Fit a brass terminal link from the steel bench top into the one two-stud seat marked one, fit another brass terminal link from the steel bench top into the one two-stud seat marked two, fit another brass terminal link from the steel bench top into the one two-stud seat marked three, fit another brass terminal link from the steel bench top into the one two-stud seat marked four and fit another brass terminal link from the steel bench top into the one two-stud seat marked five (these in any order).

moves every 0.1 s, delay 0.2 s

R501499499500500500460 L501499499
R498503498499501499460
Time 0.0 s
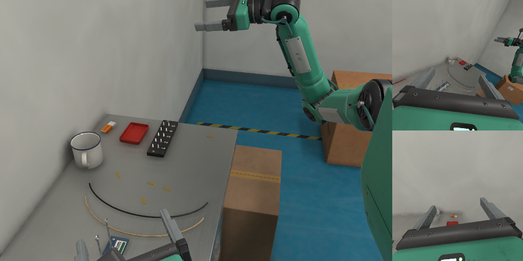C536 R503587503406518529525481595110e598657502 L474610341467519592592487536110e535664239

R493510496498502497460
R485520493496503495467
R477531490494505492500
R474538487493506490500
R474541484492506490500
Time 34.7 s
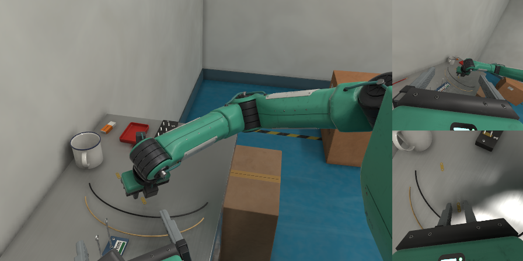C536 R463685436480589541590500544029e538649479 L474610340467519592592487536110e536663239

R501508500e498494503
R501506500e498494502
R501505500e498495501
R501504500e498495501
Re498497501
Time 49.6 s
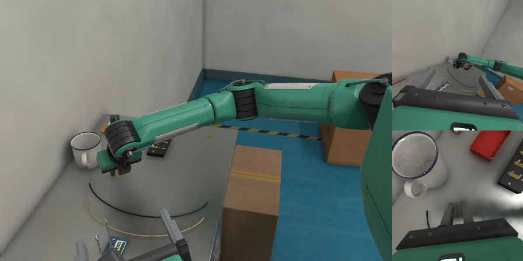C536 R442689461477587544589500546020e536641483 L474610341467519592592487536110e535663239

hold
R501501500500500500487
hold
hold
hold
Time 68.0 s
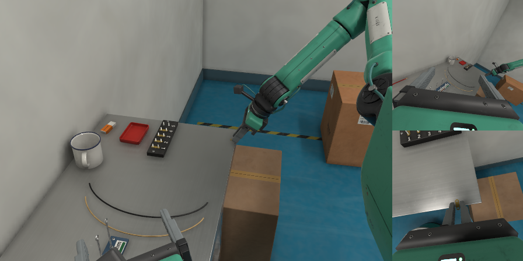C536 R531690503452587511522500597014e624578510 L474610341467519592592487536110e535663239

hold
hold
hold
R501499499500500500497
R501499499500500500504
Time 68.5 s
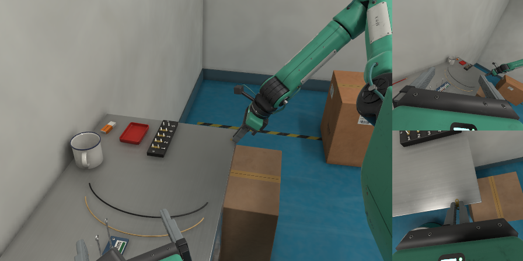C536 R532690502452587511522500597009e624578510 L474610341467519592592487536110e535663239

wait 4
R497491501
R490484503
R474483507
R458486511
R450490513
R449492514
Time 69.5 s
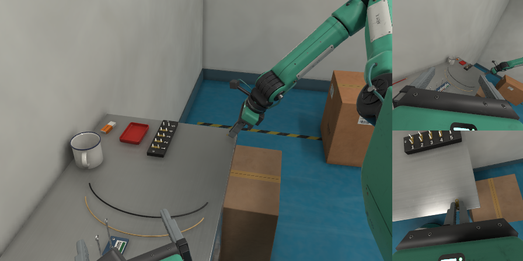C536 R526685504452587511523500597009e622577510 L474610341467519592592487536110e535663239

R449493514
R449493514501499501500
R448494514
R450496514
R457500512
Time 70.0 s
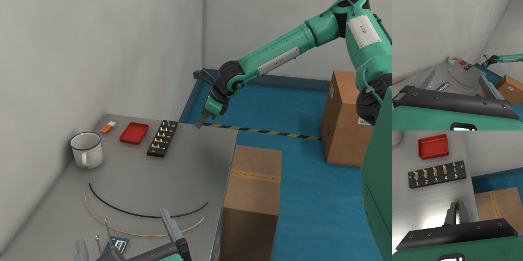C536 R495681513453587510522500598009e605599516 L474610341467519592592487536110e535663239

R465502510
R475503507
R485502504
R494500501
hold
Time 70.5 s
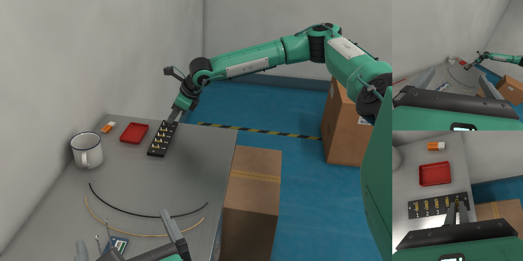C536 R477682518453587510522501598009e594614516 L474610341467519592592487536110e535663239

hold
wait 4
R501499499
R501500499500501500500
R501501499
R501502499
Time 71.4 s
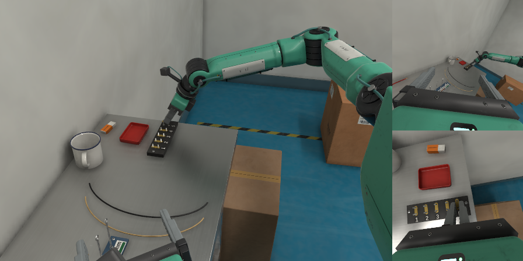C536 R475683519452587511522500598009e592615516 L474610341467519592592487536110e535663239

R501502500
R501502500
R501502499
R501503499
R501503499
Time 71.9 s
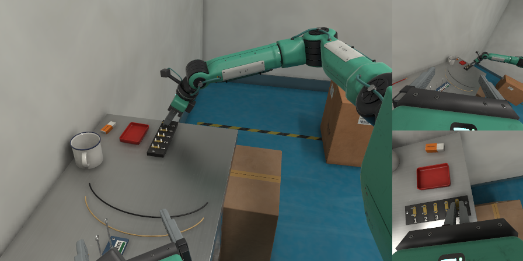C536 R475684519452587511523500597009e592616516 L474610341467519592592487536110e535663239

R501503499
R501502499
hold
hold
R501500499500500499510
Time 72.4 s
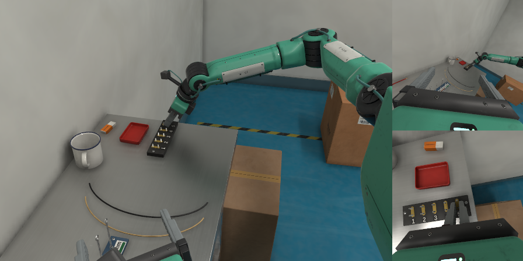C536 R475686519452587511523500597009e592616516 L474610341467519592592487536110e535663239

R501499499500500500507
hold
hold
hold
hold
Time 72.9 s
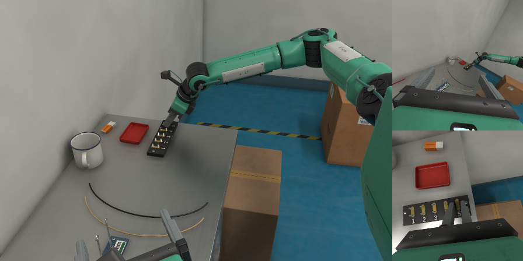C536 R475686519452587511523500597016e592616516 L474610341467519592592487536110e535663239

R501490499
R502480498500500500540
R509466493500500500540
R518459486500500500540
R526458479500500500532
R531465475
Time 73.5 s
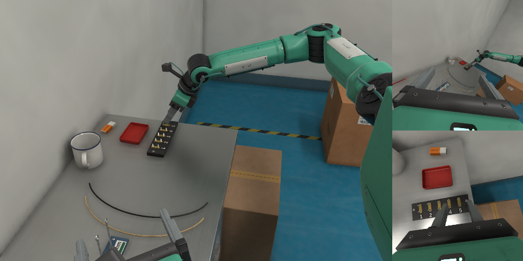C536 R477676517452587511523500597059e594613516 L474610341467519592592487536110e535663239

R531470474
R529476476
R521484483
R513490489e509495499
R506495495
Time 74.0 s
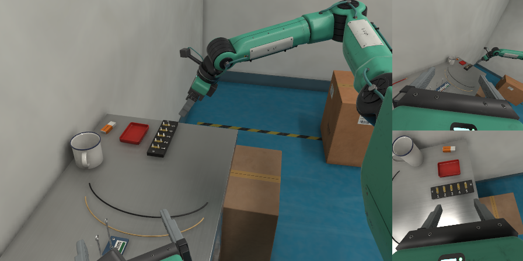C536 R492660505452587512523500597080e607596516 L474610341467519592592487536110e535663239

hold
R501499499
hold
hold
hold
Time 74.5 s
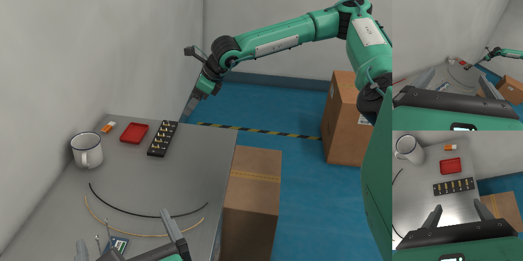C536 R494658503452587511523500597080e610594516 L474610341467519592592487536110e535663239

hold
hold
hold
hold
hold
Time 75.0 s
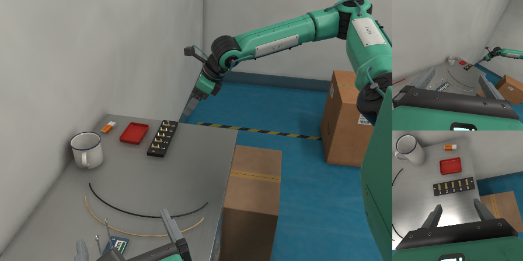C536 R494658503452587511523500597080e610594516 L474610341467519592592487536110e535663239

done
